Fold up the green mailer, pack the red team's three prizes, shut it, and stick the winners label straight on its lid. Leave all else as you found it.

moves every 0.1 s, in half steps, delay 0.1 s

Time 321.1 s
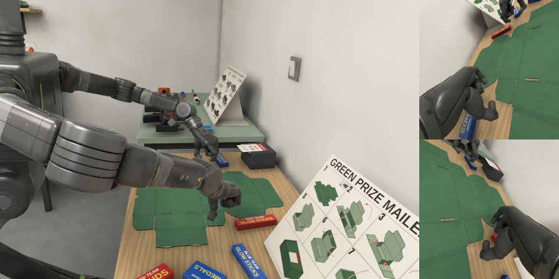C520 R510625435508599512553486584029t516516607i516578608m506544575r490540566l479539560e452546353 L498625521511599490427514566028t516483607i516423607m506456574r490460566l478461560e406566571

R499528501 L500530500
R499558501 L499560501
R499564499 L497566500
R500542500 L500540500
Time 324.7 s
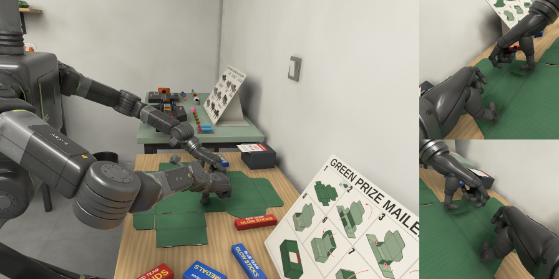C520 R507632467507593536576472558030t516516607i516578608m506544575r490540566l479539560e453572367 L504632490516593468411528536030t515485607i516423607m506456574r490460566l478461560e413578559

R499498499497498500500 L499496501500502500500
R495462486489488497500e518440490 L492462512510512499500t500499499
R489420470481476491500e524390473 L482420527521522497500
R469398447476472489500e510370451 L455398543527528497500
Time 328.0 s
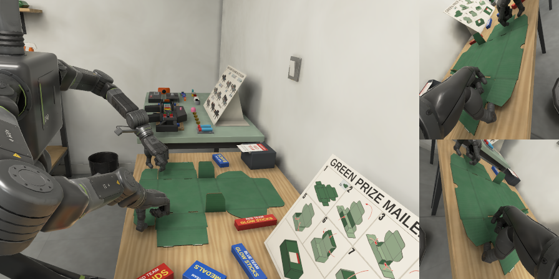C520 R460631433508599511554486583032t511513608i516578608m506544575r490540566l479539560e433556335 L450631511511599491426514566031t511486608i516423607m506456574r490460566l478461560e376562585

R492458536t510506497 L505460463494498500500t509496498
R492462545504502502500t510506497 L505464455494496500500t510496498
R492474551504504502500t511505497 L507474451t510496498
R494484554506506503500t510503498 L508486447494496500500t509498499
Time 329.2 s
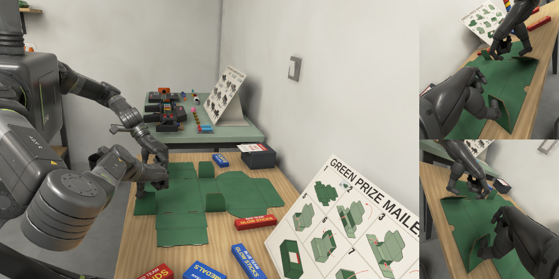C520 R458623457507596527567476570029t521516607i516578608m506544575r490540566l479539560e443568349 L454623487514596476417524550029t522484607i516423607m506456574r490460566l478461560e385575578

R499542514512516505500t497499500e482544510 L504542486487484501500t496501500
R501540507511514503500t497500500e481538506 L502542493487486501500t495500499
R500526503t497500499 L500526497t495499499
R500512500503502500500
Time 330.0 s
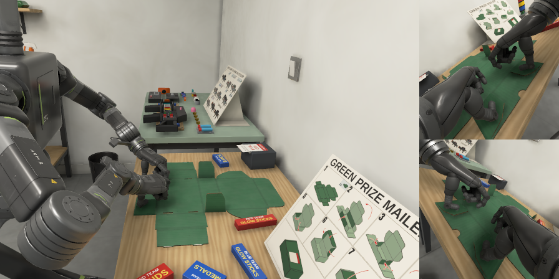C520 R457632461507593535576472559029t516516607i516578608m506544575r490540566l479539560e440577351 L454632483516593468411528537029t515484607i516423607m506456574r490460566l478461560e382584574

R521402452475472490500 L507402553527528497500
R529412431475474493500t501500500e504374451 L509412573527526500500t501500500
R536438408479480495500t501501500 L511438595523520501500
R539470394483490499500 L511470611517512501500
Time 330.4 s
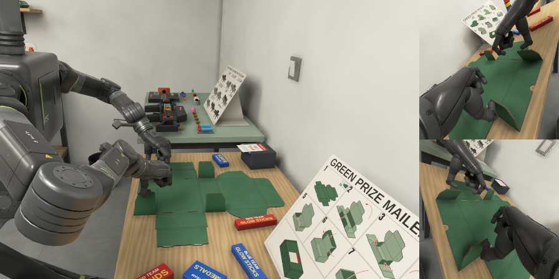C520 R463615449507598521562479575030t516516607i516578608m506544575r490540566l479539560e441554341 L456615496513598482420521556029t515484607i516423607m506456574r490460566l478461560e384562583

R543496386487496501500 L512496621513504502500t501500500
R545510386489498499500 L514510622510500505500
R552528394492500500500 L521528616508500503500
R556544407494500500500 L529542606507500502500
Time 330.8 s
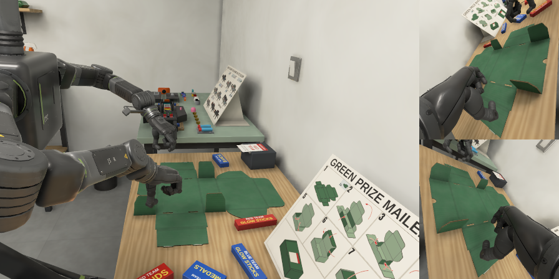C520 R471615426508599512560486579029t516517607i516578608m506544575r490540566l479539560e427546329 L459615521510599490421514560029t516484607i516423607m506456574r490460566l478461560e374554587

R555554429 L533554584
R546552453497500500500e511496506 L533552557
R528532477e512500508 L521534527
R512510492e506500503 L509512510
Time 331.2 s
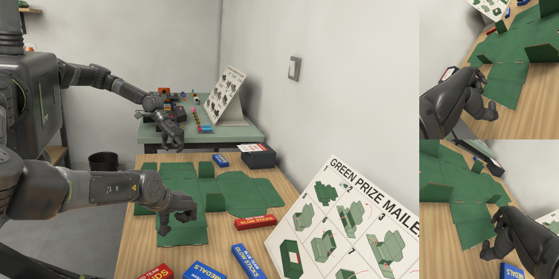C520 R482625412507599510560488579029t516517607i516578608m506544575r490540566l479539560e427546329 L465625537509599492421512560029t516484607i516423607m506456574r490460566l478461560e375557586

hold
hold
hold
hold
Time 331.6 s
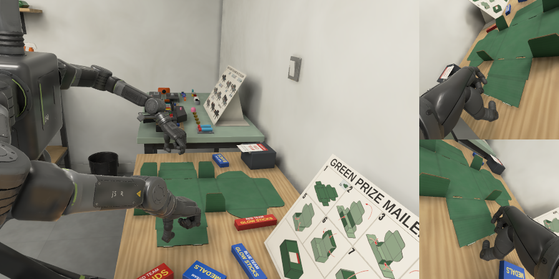C520 R482625412507599510560488579029t516517607i516578608m506544575r490540566l479539560e427546329 L465625537510599493421512560029t516484607i516423607m506456574r490460566l478461560e376557586

R500526500 L500526500
R500552500 L503552500
R499556501 L503558500e517518492
R500540503500502500500 L504540499
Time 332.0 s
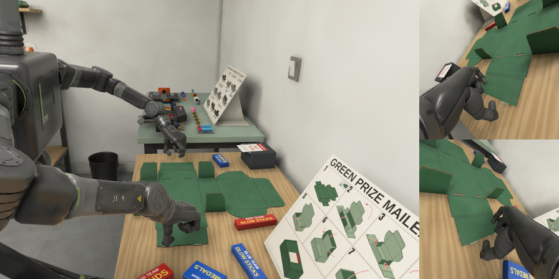C520 R482632412507599509560488579029t516517607i516578608m506544575r490540566l479539560e429549331 L466632537510599493421512560029t516484607i516423607m506456574r490460566l478461560e378560585

R500520508 L503520492
R498506515 L501506483
R496502520 L501500480
R496500520 L501500480
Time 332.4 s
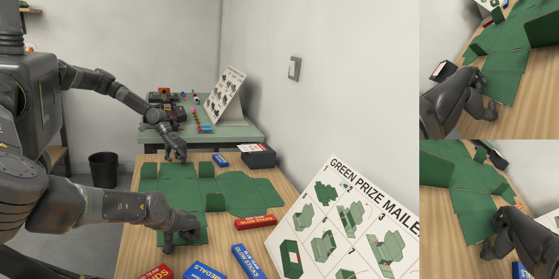C520 R482636414507599509561488579029t514516607i516578608m506544575r490540566l479539560e431552332 L466636536510599493421512560029t514484607i516423607m506456574r490460566l478461560e379561585

R498494518 L502492482
R499484514 L502484485t505498499
R499474514t507503499 L504474486t507497499
R496466517 L501468483t508496498
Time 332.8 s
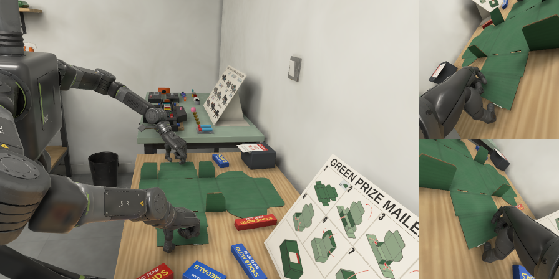C520 R482635415507599508561489579031t511514608i516578608m506544575r490540566l479539560e431551332 L467635534510599493421512561031t511486608i516423607m506456574r490460566l478461560e379560585

R495460524t509504498 L500462476t509495498
R494456529t509505497 L502458469t510495497
R494458538t511505497 L504460459t511495497
R492462545t512505497 L505466452t512495497
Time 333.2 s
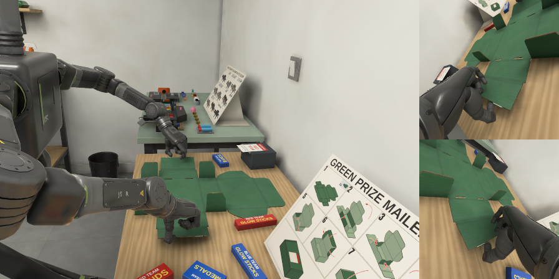C520 R482627417508599508561489579031t510514608i516578608m506544575r490540566l479539560e431549332 L467627532510599494421512561030t511485607i516423607m506456574r490460566l478461560e379558585

R493472555t513505497 L507478445
R494484559500500503500e535502527 L507490442498500504500t511497498
R494500559494500508500t511501498 L509504444504500510500t508501499
R493510555490502509500t507497500 L507510448508498512500e551504481
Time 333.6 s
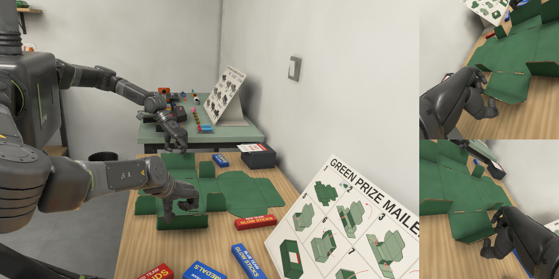C520 R481620425507599509560489579023t518522604i516578608m506544575r490540566l479539560e434548334 L468620524509599493422512561023t519478604i516423607m506456574r490460566l478461560e383557584

R490518552487502509500t504495501 L504516448511498512500t504506502e551508479
R489522548487502509500t501493502 L501522450511500512500t503507502e552512474
R492524545488500508500t498494501 L502530455511500512500t501507502
R492524536488500508500t497495501 L503524462509500510500t499505501
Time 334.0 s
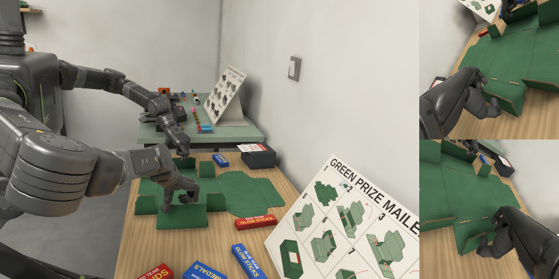C520 R479624437499600499561501579027t524518606i516578608m506544575r490540566l479539560e447550347 L469624513499600501421499561027t524482606i516423607m506456574r490460566l478461560e396560579

R497498508497500503500t497496500 L498500489503500503500t497504500
R501464480507500493500 L495466518493500493500t496503500
R502440455513500488500t498498499 L491440543489498485500t496502500
R503436446516500488500t497499499 L489434550489498485500t495500499
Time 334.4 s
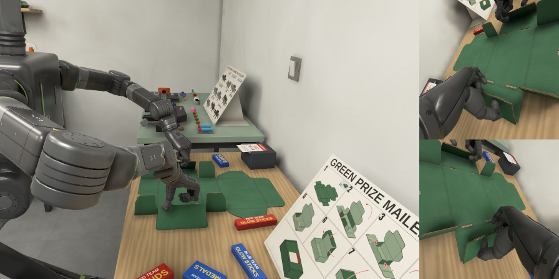C520 R479622437499600499561501579030t520515607i516578608m506544575r490540566l479539560e444548343 L469622512499600500421499561031t521486607i516423607m506456574r490460566l478461560e393558581

R504442451513500491500t496500499 L492440548491500487500t495499499
R506452462509500492500t497501499 L495452539493500490500t496498499
R504472480 L497472524496500496500t499499499
R502488493 L500488508t500499500
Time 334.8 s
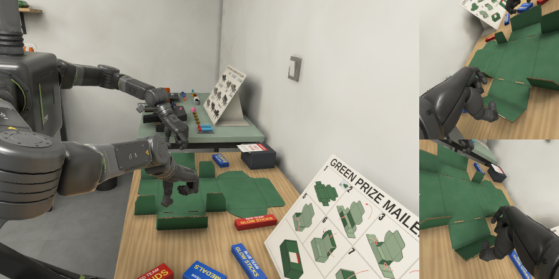C520 R480611429506600507561491579030t517516607i516578608m506544575r490540566l479539560e436545335 L468612521507600495421509561030t516485607i516423607m506456574r490460566l478461560e385555584

hold
hold
R499500499
Lt501502504i500497506m500500504r500500501
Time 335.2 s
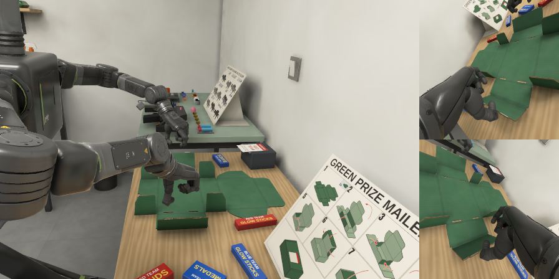C520 R481610428506600507560491579029t516517607i516578608m506544575r490540566l479539560e435545334 L468610522507600494421509561029t516484607i516423607m506456574r490460566l478461560e384554585

Lt502509512i500488515m499497521r500502512l501502505
Lt501518516i502478516m498475542r498488541l501501524
Lt497524511i504477509m498452544r496461554l497477545
Lt499518505i505486503m499442529r497435541l492442539
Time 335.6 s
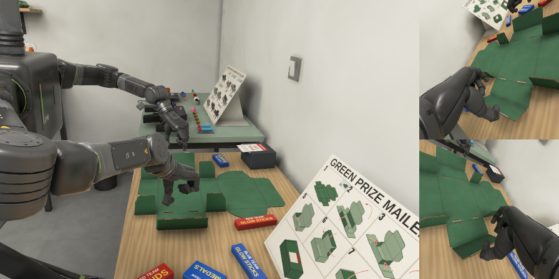C520 R481610428506600507561491579029t516517607i516578608m506544575r490540566l479539560e435545334 L468610522507600494421509561067t517501623i517401624m504436615r488451606l479461586e384554585

Lt500511500m500465511r499451518l492436518
Lt500505499i502498500m500481500r501473501l495460499
Lm500492500r501487498l500483494
Lt499501500m500494499l501495497
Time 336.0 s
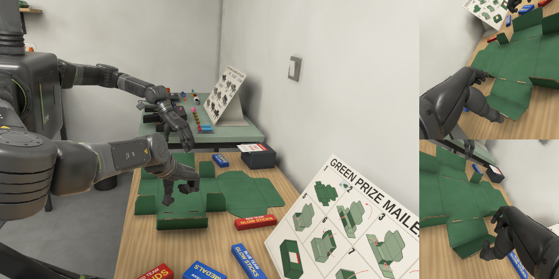C520 R481610428506600507561491579029t516517607i516578608m506544575r490540566l479539560e435545334 L468610522507600494421509561096t516512623i521394624m504396625r487399623l472401605e384554585

Rt500500501
Rt501498505i500503507m500500505r500499501
Rt502491513i500513515m499504522r500499515l501498506
Rt500481516i502522516m498526543r498512541l500502528
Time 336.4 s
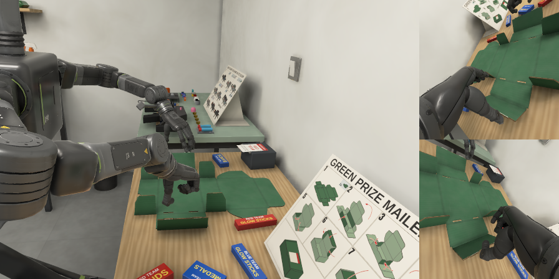C520 R481610428506600507561491579034t517514612i516583616m506543582r490539570l479538561e435545334 L468610522507600494421509561096t515512623i521394624m504394625r488393622l473398603e384554585

Rt498475511i504520509m498549543r495547553l496527546
Rt500481504i505511503m499558527r497567538l491561537
Rt499491500i503505500m500534509r499549515l492562515
Rt499496499i502503499m500519500r502526500l496537498
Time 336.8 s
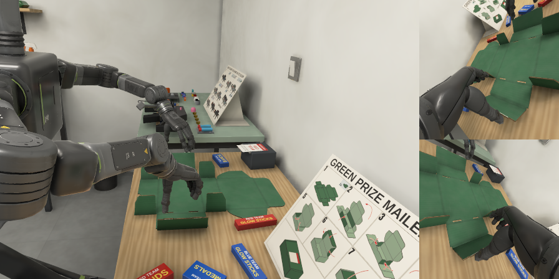C520 R481610428506600507561491579096t517489624i521604625m504599626r486598623l472589608e435545334 L468610522507600494421509561096t515512623i521394624m504394625r488393622l473398603e384554585

Rr501509499l501513495
Rl501505498
R497496508499500501500m500502500 L493498495500506497500t500497501i500503501m500504500r500504500l500503502
R491484541488498511500l500502499e545480538 L473492479506522492500t500492501i500509501m500510500r500509500l500508504
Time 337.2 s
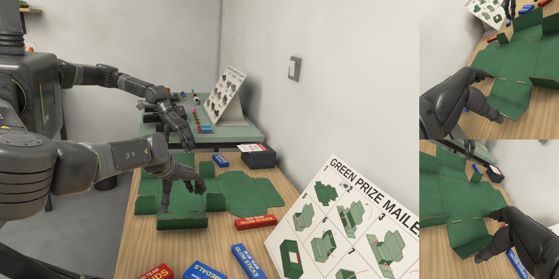C520 R481610428506600507561491579096t515488623i521601626m504606625r487606622l472603603e435545335 L468610521508600494422510562096t515512623i521395624m504394625r488394622l473398604e384554585

R483474577476494519500 L454484461511540485500t500489501i500511501m500513500r500511500l500510505
R478468604466494525500 L443480452514550482500t500488500i500513500m500513500r500510499l500509504
R473474610463498531500 L440482452514552482500t500488500i500511500m500513500r500511500l500510502
R471488605464512538500 L439482450514554482500t500488500i500512500m500512500r500511500l500511501
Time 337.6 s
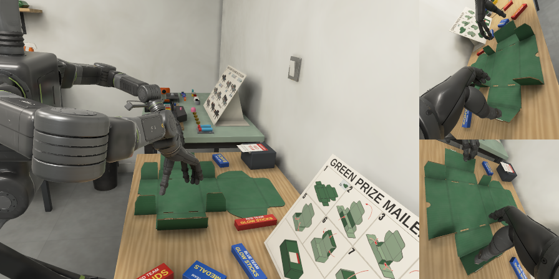C520 R477606443492599490558513580096t515487623i521601626m504606625r487606622l472604602e449540349 L460607514516599499442511581076t515499624i521408625m504408625r488406622l472409609e381553586

R470506589467524541500e563482650 L439484450514554482500t500486500i500512500m500512500r500512500l500512500
R472522568470534541500 L440490449515550478500t500488500i500512500m500512500r500511500l500511500
R475528553474540540500 L444504453514544474500t500489500i500512500m500512500r500512500l500505500
R477536543475542538500 L461528468512528468500t500490500i500505500m500505500r500512500l500505500
